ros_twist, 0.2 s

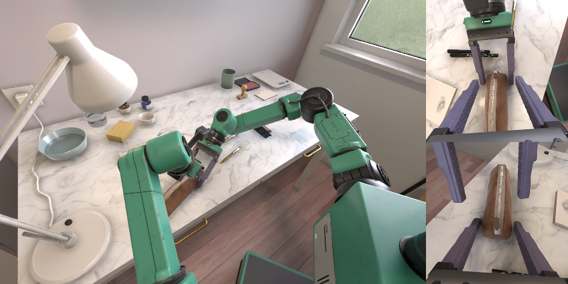R 503 -142 14, 19 78 -60, 97 -23 0, 61. L 493 -124 82, 4 -50 -86, -98 15 -14, 66. Camera 341 197 539, 21 -70 -68, -93 -36 8

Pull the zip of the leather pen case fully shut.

right_twist: {linear: {x: 0.003, y: 0.001, z: 0.024}, angular: {x: 0.00, y: 0.00, z: 0.00}}
right_gripper: {position: 0.051}
left_twist: {linear: {x: -0.035, y: 0.180, z: 0.124}, angular: {x: -0.30, y: 0.06, z: 0.00}}
left_gripper: {position: 0.080}
